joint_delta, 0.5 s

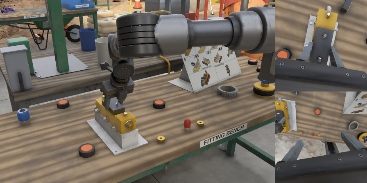R joints 144 -15 -135 79 -33 61 -165, 508 51 1248, 0 0 -100, 0 -100 0, 110. L joints 94 54 -114 101 -46 -12 -68, 590 352 945, 40 -16 -90, -38 -93 0, 48. Torso joints 795. Base. Camera -65 1060 1448, 55 -72 -42, -80 -60 -1

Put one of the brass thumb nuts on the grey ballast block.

R500500500501500500500500 L508502503504490508505514 B500500500
